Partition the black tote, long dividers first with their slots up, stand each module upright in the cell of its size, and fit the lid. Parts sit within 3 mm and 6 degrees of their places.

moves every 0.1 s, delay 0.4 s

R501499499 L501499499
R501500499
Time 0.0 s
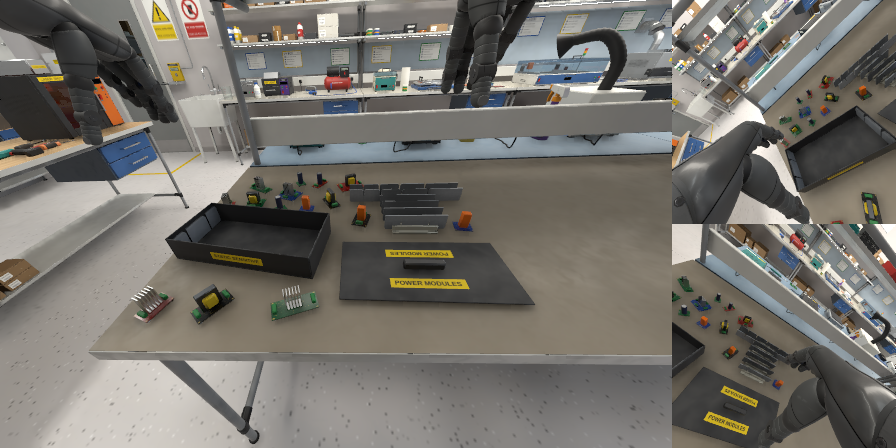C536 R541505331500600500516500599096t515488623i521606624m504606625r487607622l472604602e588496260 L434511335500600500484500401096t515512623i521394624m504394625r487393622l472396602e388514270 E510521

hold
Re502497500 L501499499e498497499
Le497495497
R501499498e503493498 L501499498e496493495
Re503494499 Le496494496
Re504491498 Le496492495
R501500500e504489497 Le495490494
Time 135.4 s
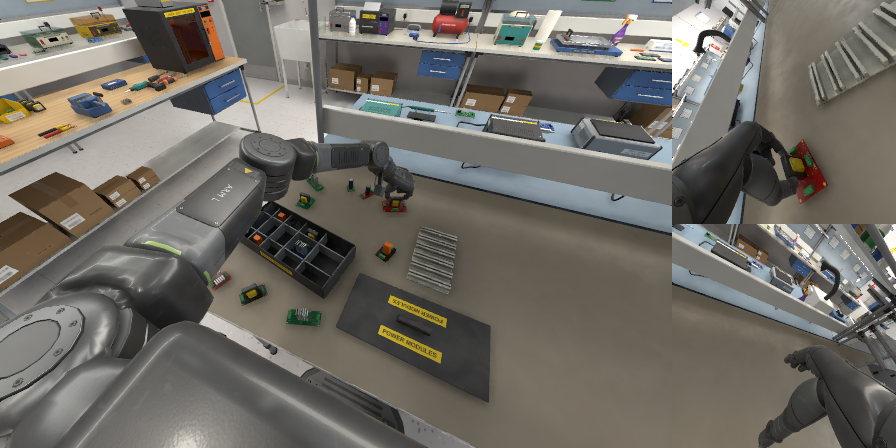C550 R638560280500600500578500562096t515488623i521606624m504606625r487607622l472604602e634541193 L553629394503597526400502504018t515477624i515431625m507456571r490460563l479461557e470559339 E523549

Lm500500497r500499498l500499498
L499493499
L498484499m500500497r500499498l500499498
L497470499
L496457497e491469504
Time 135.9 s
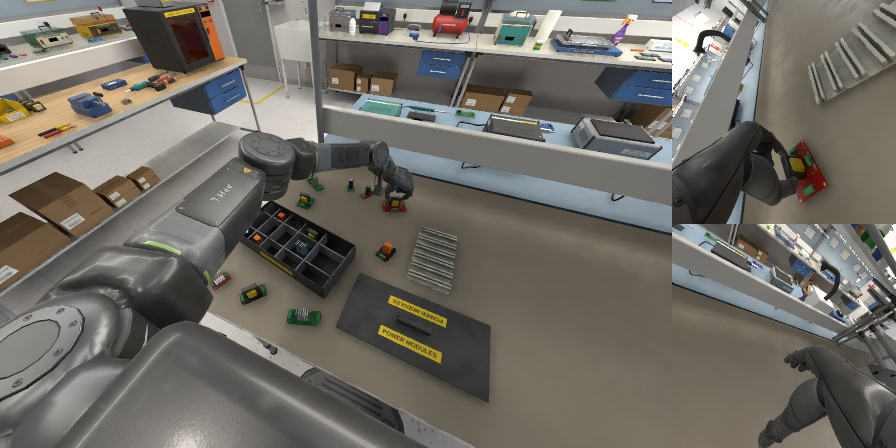C550 R638560280500600500578500562096t515488623i521606624m504606625r487607622l472604602e634541193 L553629394503597526400502504018t515476624i515431625m507456567r490460559l479460553e470559339 E523549

L488455488500503500500m500499499r499498499l500499500
L473466473500507500500
L457482459499511500500
L449492452499513500500e436482498
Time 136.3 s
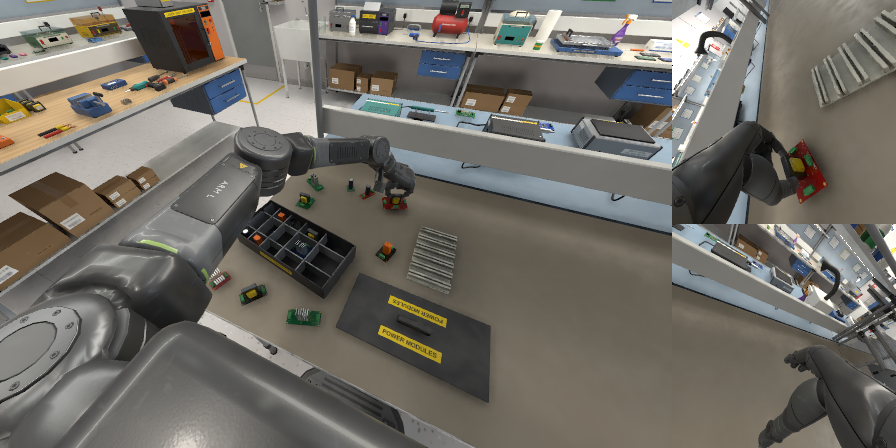C550 R638560280500600500578500562096t515488623i521606624m504606625r487607622l472604602e634541193 L553624394503597526400502504018t515476624i515431625m507456564r490459557l478459551e468555340 E523549

L447497448499514500500e437487492
L447499447499515500500e438493488
L447499447499515500500e440497484
L446500447499515500500
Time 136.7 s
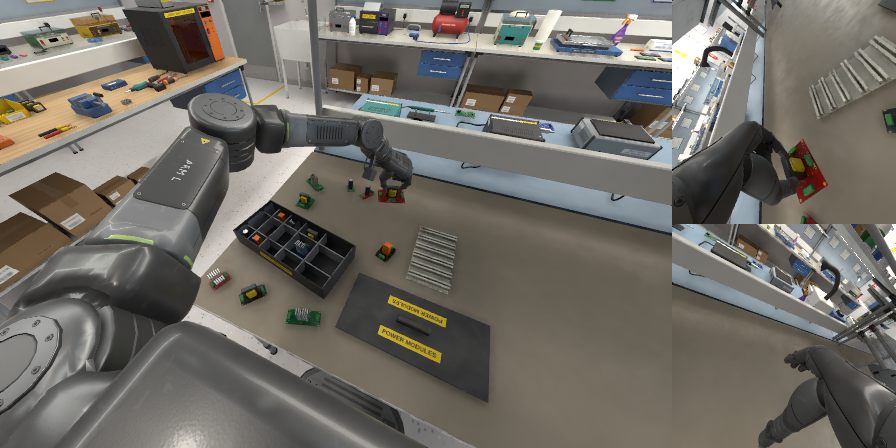C550 R638560280500600500578500562096t515488623i521606624m504606625r487607622l472604602e634541193 L544611385505596526401502512018t515476624i515431625m507455563r490457556l478458551e452543342 E523549

L446500447499514500500
L447499447499514501500e444505472
L449499450499514501500e450505470
L453500453499514500500e456507469
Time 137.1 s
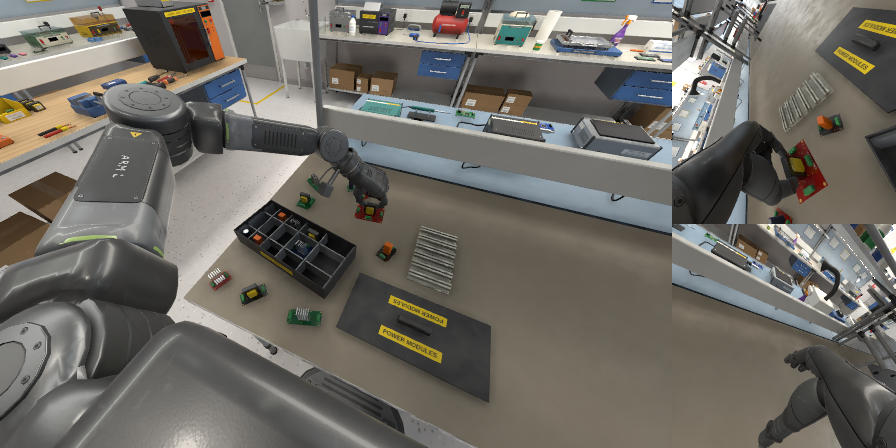C550 R638560280500600500578500562096t515488623i521606624m504606625r487607622l472604602e634541193 L524610364510596524405502530018t515476624i515431625m507455563r490457556l478458551e428539337 E523549

L463503463499511500500
L476506477
L489507490500503501500
L496504497
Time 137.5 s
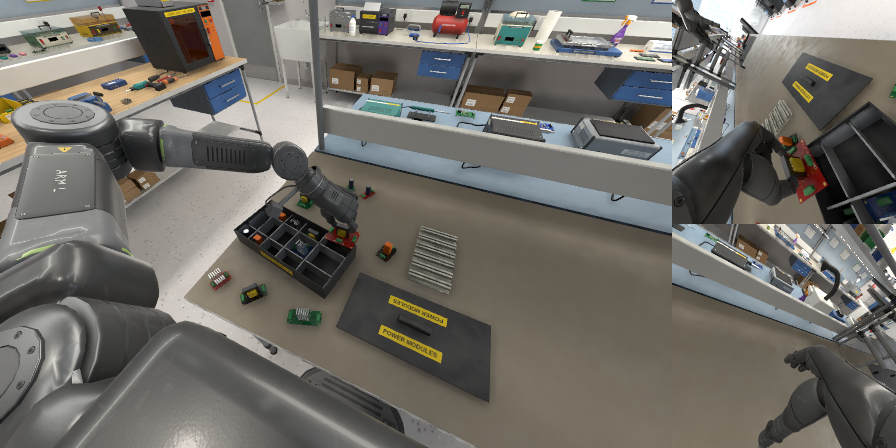C550 R638559280500600500578500562096t515488623i521606624m504606625r487607622l472604602e635541193 L504610344514596522412502548018t515476624i515431625m507455563r490457556l478458551e407541327 E523549

hold
L500500500499500500500
hold
hold
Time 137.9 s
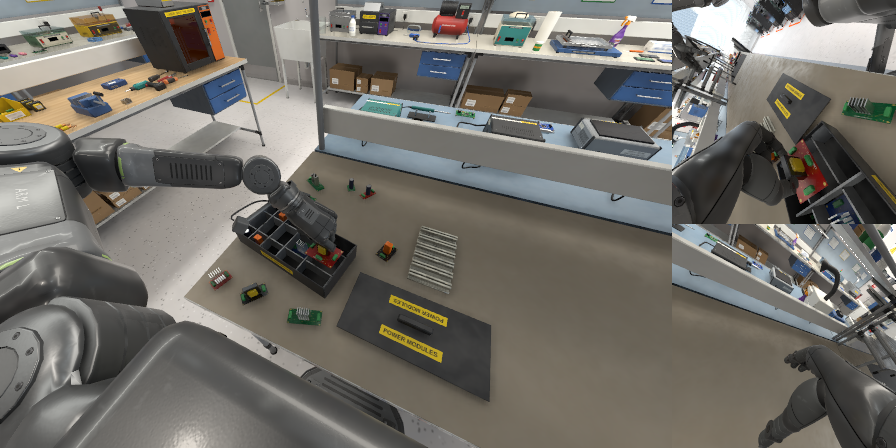C550 R638559280500600501578500562096t515488623i521606624m504606625r487607622l472604602e635541193 L494612333516596521417502556018t515476624i515431625m507455563r490457556l478458551e397544319 E523549

hold
hold
L500499501
L500500502
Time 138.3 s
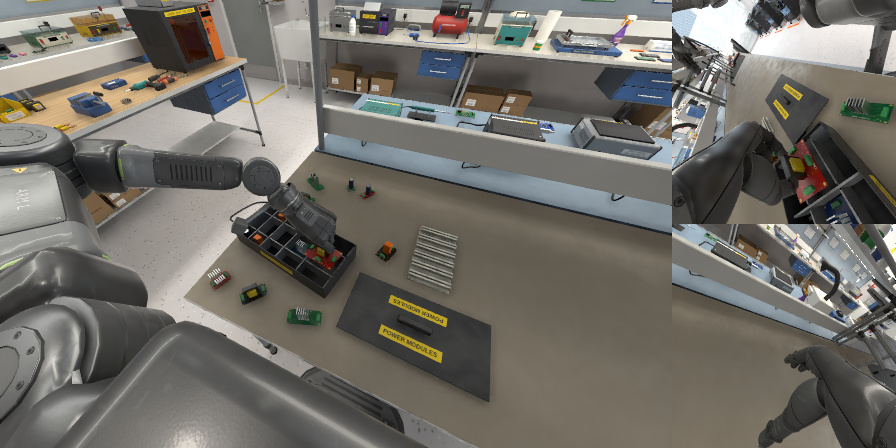C550 R638559280500600500578500562096t515488623i521606624m504606625r487607622l472604602e634541193 L494612333516597520418502557018t515476624i515431625m507455563r490457556l478458551e397544319 E523549

hold
hold
hold
L501506500501500501500
L503514500
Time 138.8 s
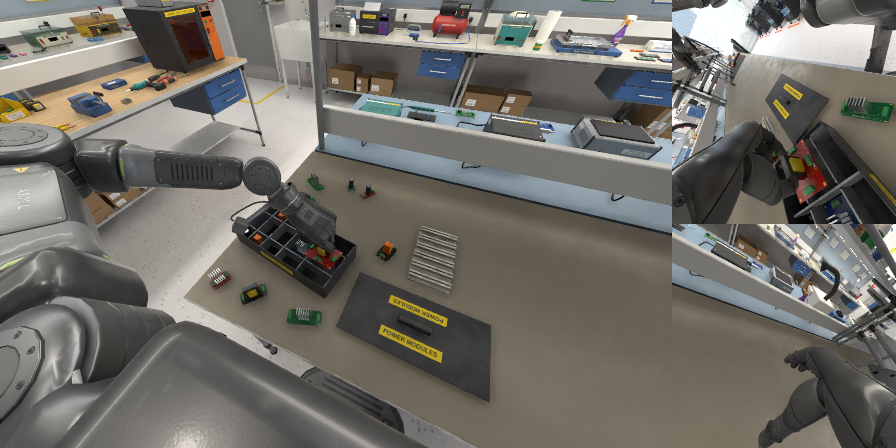C550 R638559280500600500578500562096t515488623i521606624m504606625r487607622l472604602e635541193 L494612333516597520418502557018t515476624i515431625m507455563r490457556l478458551e397544319 E523549

L502518500
L501516500
L500516500
L499517500
L499517500
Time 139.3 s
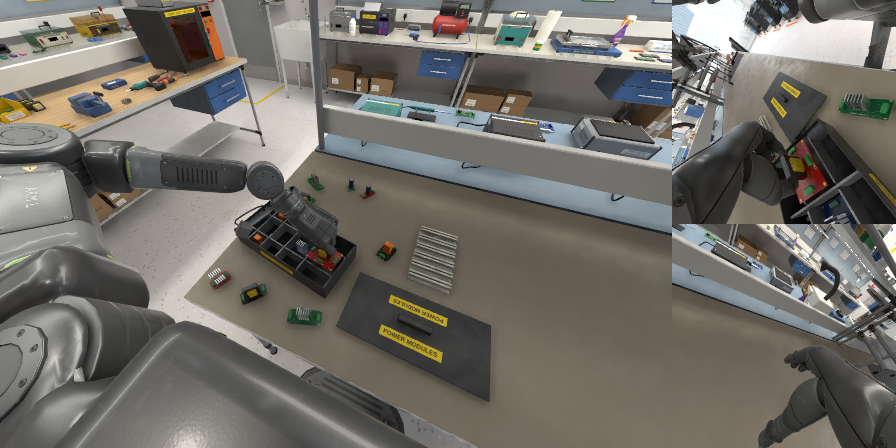C550 R638559280500600500578500562096t515488623i521606624m504606625r487607622l472604602e635541193 L495616334515597521418501557018t515476624i515431625m507455563r490457556l478458551e398544320 E523549

L499517500t501489498i502510498
L500513500t500496499i500503499
L499508500t500501500i500499500
L500503500t500501500i500499500
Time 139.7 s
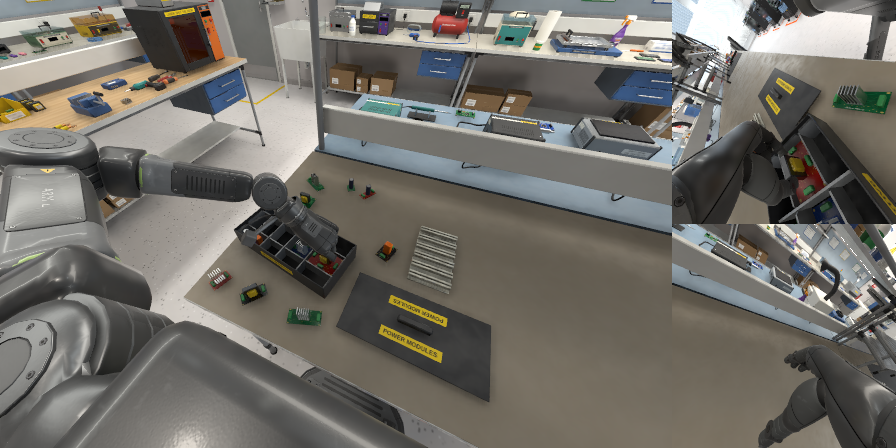C550 R638559280500600500578500562096t515488623i521606624m504606625r487607622l472604602e635541193 L494623334515597521418501557018t515476624i515431625m507455563r490457556l478458551e400547322 E523549

Lt500502500i500499500
Lt500502500i500498500
Lt500505500i500496500m500500502r500501501l500501501
Lt500504500i500496500m500501506r500503503l500500503
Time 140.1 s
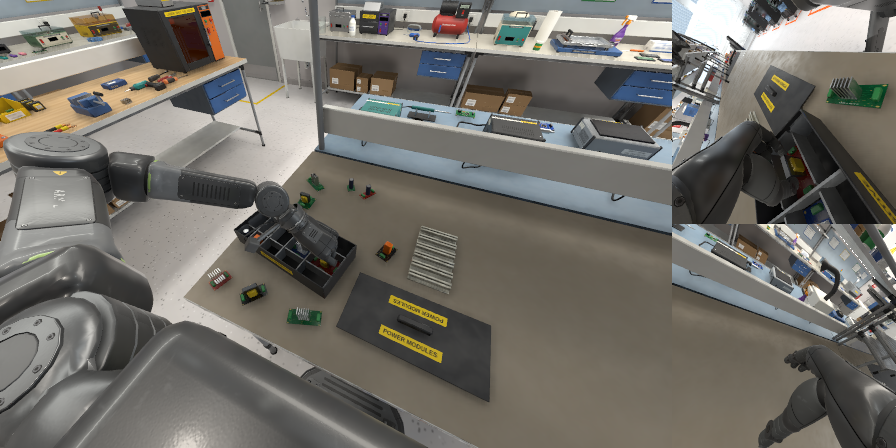C550 R638559280500600500578500562096t515488623i521606624m504606625r487607622l472604602e634541193 L494628333515597521418501557020t515478624i515429625m507455563r490457556l478458551e401549323 E523549

Lr500502506l500501504
L499494500m500500506
L499486500i500499500m500500506l501502504e498492498
L499477503i500499500r500500502
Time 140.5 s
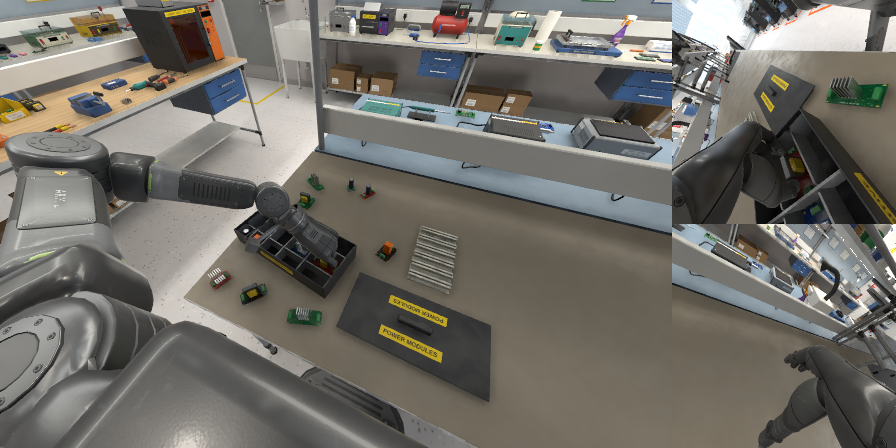C550 R638559280500600500578500562096t515488623i521606624m504606625r487607622l472604602e635541193 L495628333515597521418501557026t515482624i515426625m507455564r490458557l478459552e401549323 E523549

L498471508500499500500r500500502l501501503
L492476525500498500500r500500502
L486486546500497500500r500500502
L481496563500496500500r500500502l500500501
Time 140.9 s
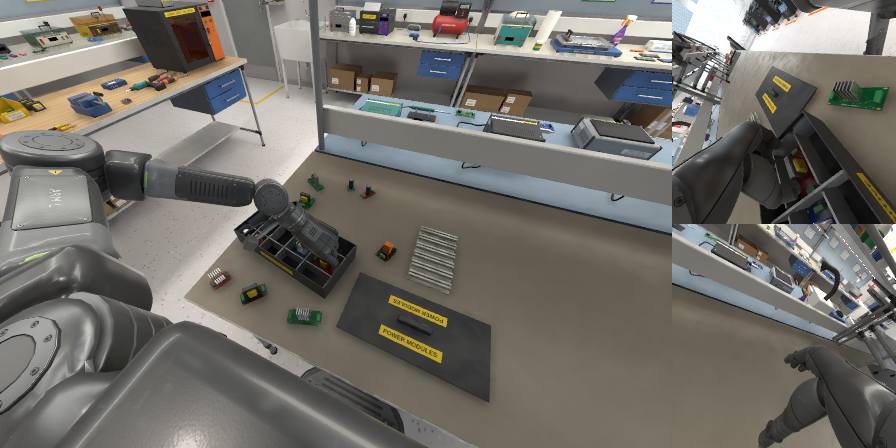C550 R638559280500600500578500562096t515488623i521606624m504606625r487607622l472604602e635541193 L494625334515597521418501557028t515483624i515424625m507456572r490460562l478460557e401548322 E523549

L479500568500495500500e509502508
L479500569500495500500e512501510
L479500568500495500500e518502514
L479500567500495500500e522506517
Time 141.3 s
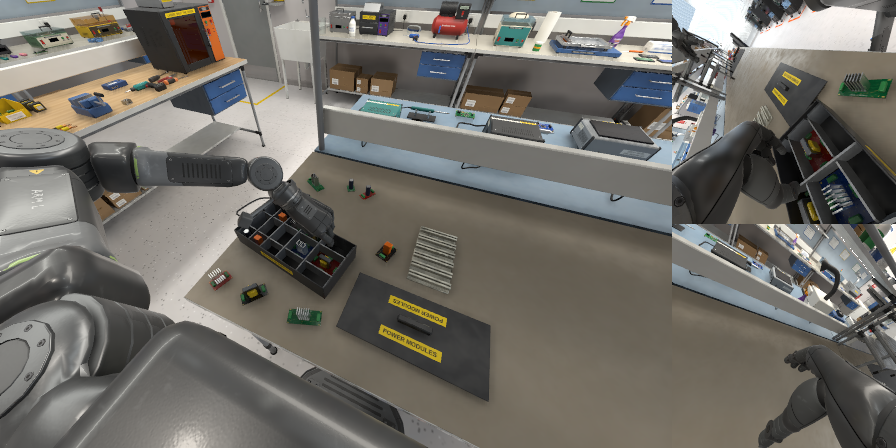C550 R638560280500600500578500562096t515488623i521606624m504606625r487607622l472604602e635541193 L491617346515597522416501554028t515483624i515423625m507456574r490460565l479461559e398546321 E523549

L479499567500495500500e528506520
L481502562500495500500
L484502553501496500500
L489509536501497500500
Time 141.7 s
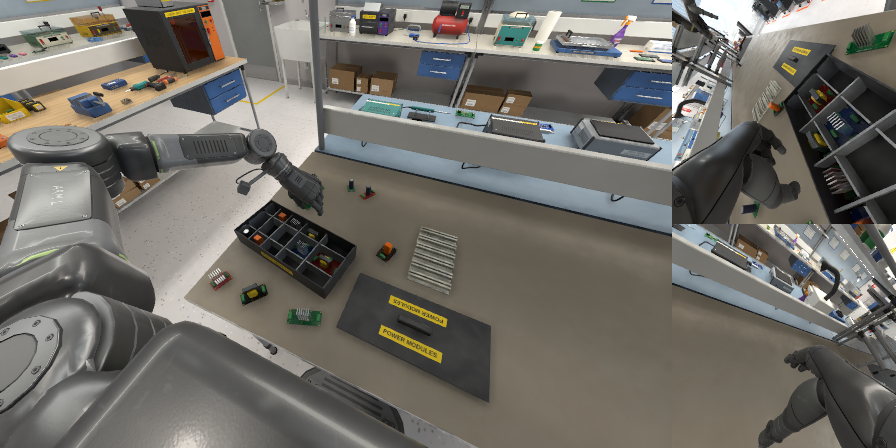C550 R638560280500600500578500562096t515488623i521606624m504606625r487607622l472604602e635541193 L482618373514597522413502548028t515483624i515423625m507456574r490460566l478461560e403548325 E523549

L494513518
L497511506
hold
L499500500
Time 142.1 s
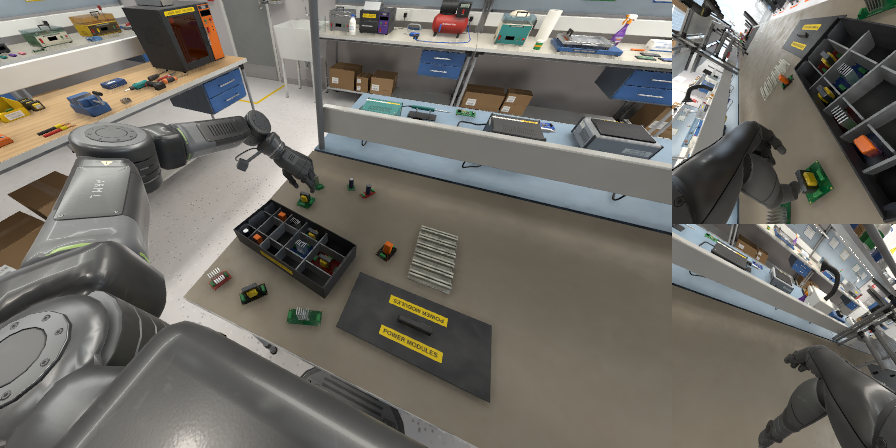C550 R638559280500600500578500562096t515488623i521606624m504606625r487607622l472604602e634541193 L475618395513597522410502543028t515483624i515423625m507456574r490460566l478461560e415550332 E523549

hold
hold
hold
hold
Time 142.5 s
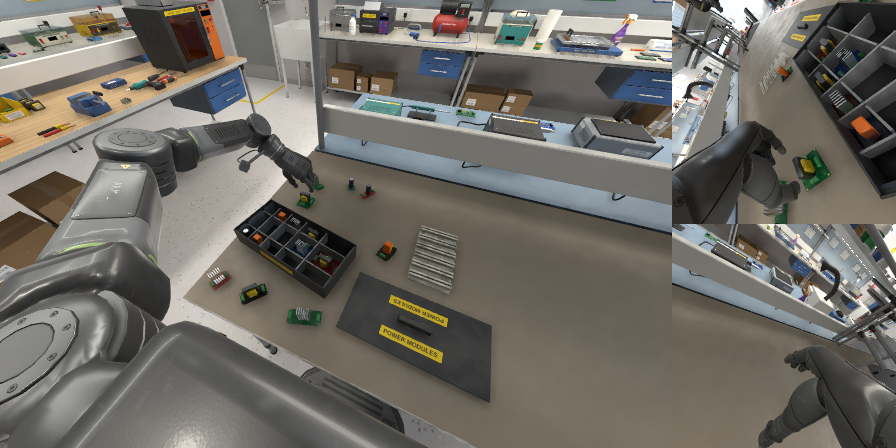C550 R638559280500600500578500562096t515488623i521606624m504606625r487607622l472604602e635541193 L474621399513597523410502543028t515483624i515423625m507456574r490460566l478461560e419553334 E523549

hold
L499498499
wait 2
L500499499
hold
L500501499
L500506500
L500510500
L500512500
